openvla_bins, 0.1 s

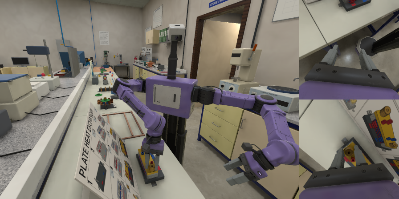R 10 305 621, -6 99 16, -98 -9 18, 33. L 334 312 565, -65 61 45, 35 -29 89, 67. Base. Camera 1505, 2 -94 -33

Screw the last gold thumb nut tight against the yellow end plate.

128 128 128 135 119 124 89 128 128 128 128 128 128 182 128 128 128
